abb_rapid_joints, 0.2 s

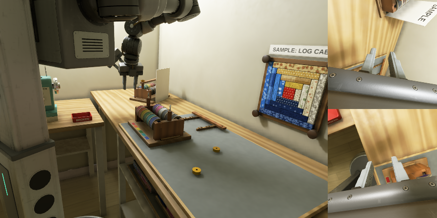R joints 98 2 -111 121 -60 -18 -32, 397 16 991, 16 24 -96, 84 -55 0, 42. L joints 82 48 -92 131 -52 -42 37, 525 174 1048, 61 -36 -71, 62 -34 71, 30. Torso joints 827. Base. Camera -342 -692 1206, 79 53 -31, 57 -82 4
T_ROB_R: MoveAbsJ [97.8,2.5,-110.7,121.4,-59.9,-18.4,-31.6], vmax, fine, tool0;
T_ROB_R: g_MoveTo 41.6;
T_ROB_L: MoveAbsJ [82.0,48.0,-91.9,130.7,-52.1,-41.7,37.1], vmax, fine, tool0;
T_ROB_L: g_MoveTo 29.6;
Set_torso [827.3];
Set_base [0.0,0.0,0.0];

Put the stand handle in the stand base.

T_ROB_R: MoveAbsJ [98.0,10.5,-111.7,120.1,-58.9,-14.7,-41.3], vmax, fine, tool0;
T_ROB_L: MoveAbsJ [82.0,48.0,-92.0,130.8,-52.2,-41.8,37.2], vmax, fine, tool0;
